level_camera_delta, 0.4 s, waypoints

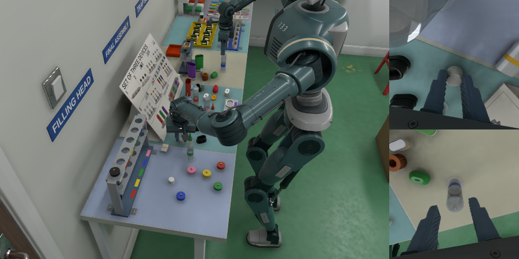R 150 867 1505, 1 100 0, 25 0 97, 40. L -52 965 971, -1 98 21, -100 -1 -1, 20. Base. Camera 991, 0 69 73, 100 0 0

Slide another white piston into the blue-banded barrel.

R501540501501500500475 L500500500500500500492 B500500500
